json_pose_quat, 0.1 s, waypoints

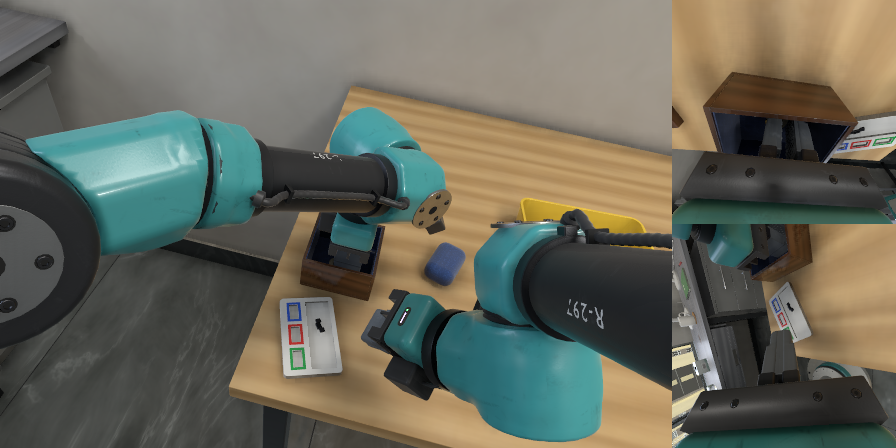R 663 -150 108, 29 67 -69, 22 -74 -63, 0. L 797 -54 26, -4 0 -100, -96 -27 4, 9. Camera 378 -193 538, 65 26 -71, 48 -87 12
{"right": {"position": [0.663, -0.150, 0.108], "rotation": [0.354, -0.917, -0.051, -0.178], "gripper": 0.000}, "left": {"position": [0.797, -0.054, 0.026], "rotation": [0.015, 0.797, -0.604, -0.016], "gripper": 0.009}}

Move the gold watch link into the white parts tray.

{"right": {"position": [0.664, -0.150, 0.108]}, "left": {"position": [0.805, -0.050, 0.028], "rotation": [-0.001, 0.797, -0.604, -0.003], "gripper": 0.032}}
